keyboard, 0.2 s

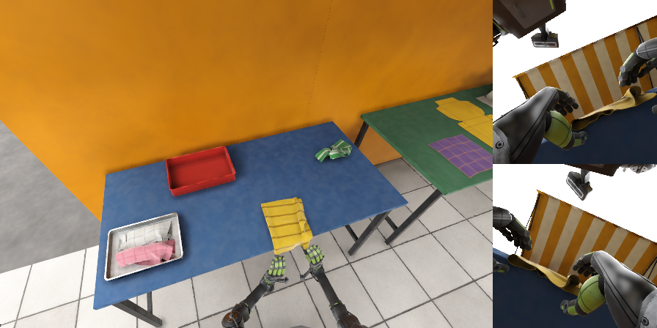R 279 1166 477, -51 -62 59, 21 -76 -62, 65, tips 15 7 124, 21 86 125, 4 87 125, -13 87 122, -27 89 109. L 143 1159 432, 10 -67 73, -22 70 68, 48, tips 15 -15 125, 21 -79 126, 4 -79 125, -13 -79 122, -28 -81 110. Base. Camera 1909, -1 74 67, 100 2 0

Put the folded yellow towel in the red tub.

R> a2 r3 w4 i1 x1 L> a1 r3 w4 i1
